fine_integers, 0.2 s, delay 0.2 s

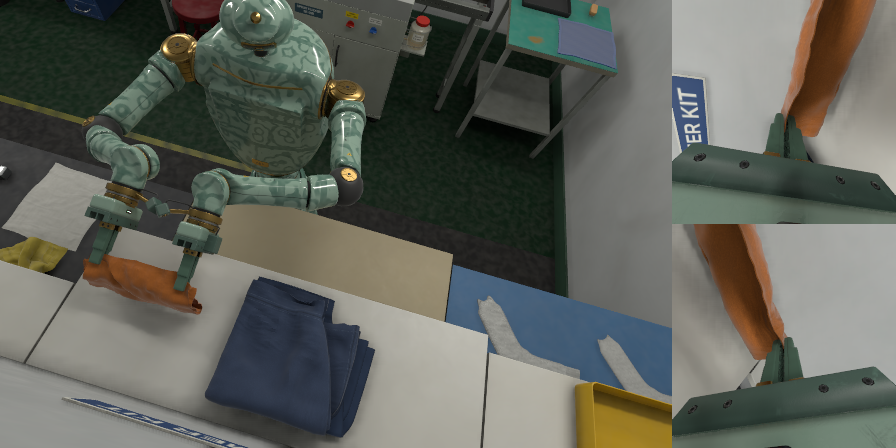R 685 -120 450, 95 1 -32, 32 0 95, 4. L 687 60 447, 95 1 -32, -32 1 -95, 3. Base. Camera 848 350 1198, -46 -3 -89, -26 96 10
68518,-11984,45022,14358,14483,10426,367,68730,5999,44696,-14439,14471,-10236,342,0,0,0

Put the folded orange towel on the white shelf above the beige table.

75765,-11896,44365,14029,14022,10809,543,76011,5962,44133,-13997,14031,-10687,297,-2,3,0
